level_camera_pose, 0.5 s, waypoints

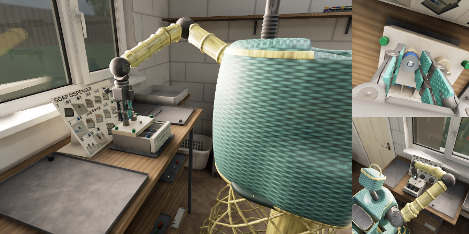R -244 354 901, 0 100 0, 33 0 94, 31. Base. Camera 1397, 0 37 93, 100 1 0
R439589475500600500533500594031 B500500500

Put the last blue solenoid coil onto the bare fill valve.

R439581476500600500533500594040
